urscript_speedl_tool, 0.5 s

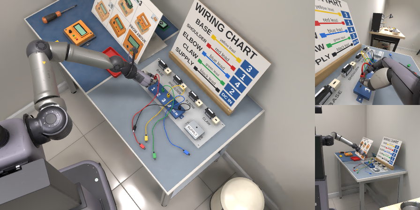R 12 1183 679, 51 74 44, 63 2 -77, 2, tips 13 29 104, 14 50 105, 6 38 53, -8 36 47. Base. Camera 1286, 2 91 42, 100 -2 0

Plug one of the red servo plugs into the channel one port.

speedl(in_tool([-0.027, 0.005, 0.037, 0.00, 0.07, 0.00]), a=5)
rq_move(255)
set_thumb([0.000, -0.012, 0.006])
set_index([-0.001, 0.011, 0.004])
set_middle([0.000, -0.002, 0.002])
set_ring([0.000, -0.002, 0.002])
set_base([0.000, 0.000, 0.000])
